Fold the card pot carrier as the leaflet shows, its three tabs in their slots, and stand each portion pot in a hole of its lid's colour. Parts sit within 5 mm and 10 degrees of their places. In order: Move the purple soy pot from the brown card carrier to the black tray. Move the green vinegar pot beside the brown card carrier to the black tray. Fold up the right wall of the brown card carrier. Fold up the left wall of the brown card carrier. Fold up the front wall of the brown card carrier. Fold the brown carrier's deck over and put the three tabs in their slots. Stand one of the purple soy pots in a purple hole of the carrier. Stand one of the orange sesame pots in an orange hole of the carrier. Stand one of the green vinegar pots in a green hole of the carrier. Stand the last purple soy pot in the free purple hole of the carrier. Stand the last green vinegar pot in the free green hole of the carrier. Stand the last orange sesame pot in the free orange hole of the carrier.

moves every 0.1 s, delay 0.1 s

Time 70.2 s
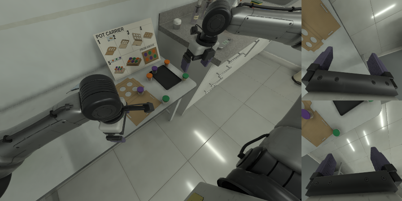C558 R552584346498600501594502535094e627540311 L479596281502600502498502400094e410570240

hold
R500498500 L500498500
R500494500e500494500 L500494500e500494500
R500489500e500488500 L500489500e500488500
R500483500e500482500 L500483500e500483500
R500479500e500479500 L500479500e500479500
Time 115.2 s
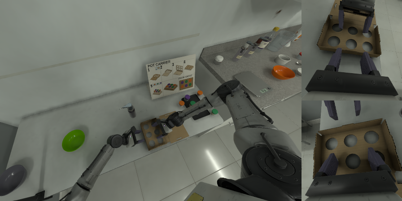C558 R513693303425560471464500593081e605606325 L488690294580552530535500406052e427646205

R504479501496500510500 L505513502
R502487501498500507500 L518507507e511502510
L529503511
R500501501500500500500 L526500510
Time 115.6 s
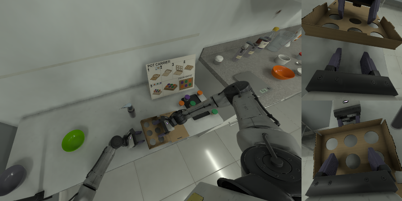C558 R514686304419549469464500593081e610606322 L493694296583547530535500406052e433648208

R500502500500500499514 L512501504
R498502499
hold
hold
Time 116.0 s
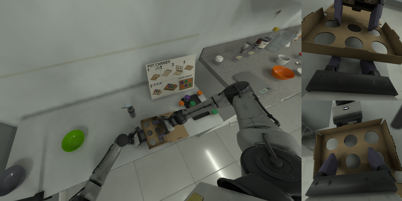C558 R514686304419550469464500593090e609606323 L498694297583547530535500406052e434648210

L501500501
hold
hold
hold
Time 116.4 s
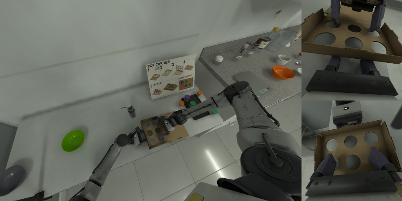C558 R514686304419550469464500593094e609606323 L498694297583547530535500406052e434648210

hold
hold
L500500501
hold
hold
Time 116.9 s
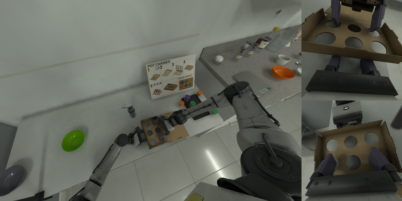C558 R514686304419550469464500593094e609606323 L498694298583547530535500406052e435648210

hold
R504496501
R509493503
R521495509500501499500
R530501512500501498500
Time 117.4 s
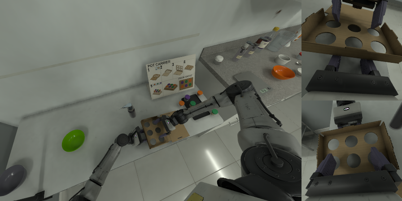C558 R518684305419550469465500593094e612603322 L498694298583547530535500406052e435648210

R525508510 L501500500
R511513504
R500518500
R498520499
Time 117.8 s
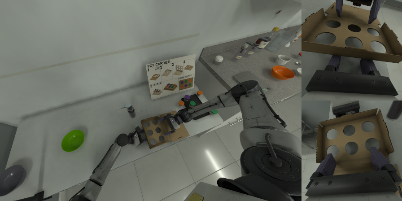C558 R524689308420551470465500594094e615604321 L498694298583547530535500406052e435648210

R499519500
R500517500501500500500 L502499501
R499513500 L512495505
R499508500 L524491510
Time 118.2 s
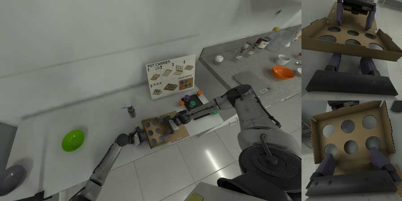C558 R523695308419551470465500594094e613608320 L499694298583547531535500406052e435648211

R501507500 L535491513500500502500
L537495513499499504500
L536499511498500504500
L530501509498500504500
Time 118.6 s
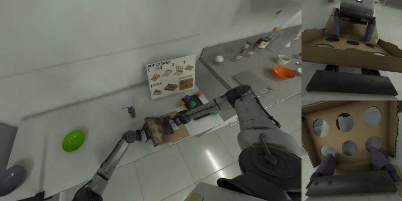C558 R524695308419551470465500594094e612609319 L513692304581551530535500406052e442647218

L516501505499500504500
L508501502499499503500
L501500499
L495498497500500498500e495499498
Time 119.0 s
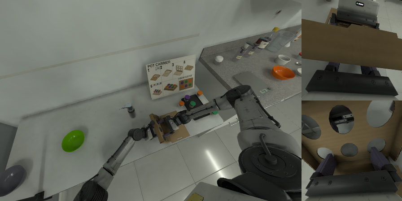C558 R524695309419551470465500594094e613609319 L517692305578554530535500406052e444646221

L480497491502500496500e485501487
L464499485502500494500
L456505482502500495500
R500505497 L461510484501500496500
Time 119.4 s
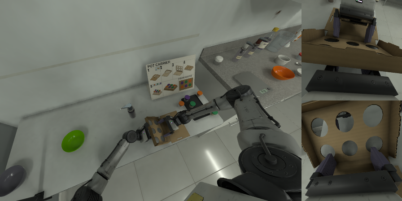C558 R524695308419551470465500594094e613609319 L505692301582549531535500406052e437647214

R501498497 L477509490
R503492498500501499476 L491504495
R510490502500507499500
R518494507500514498500
